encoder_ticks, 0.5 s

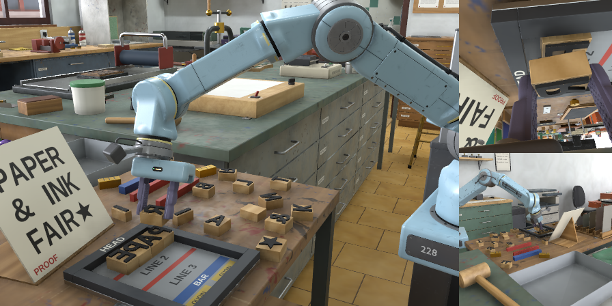R joints 35 53 -19 69 26 68 72, 588 -424 65, 38 14 -92, -34 94 1, 41. Torso joints 489. Base. Camera 1044 132 388, -74 -60 -30, -63 78 0
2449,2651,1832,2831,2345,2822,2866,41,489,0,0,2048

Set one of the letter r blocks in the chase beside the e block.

2363,2790,1765,2549,2333,2887,3124,35,489,0,0,2048
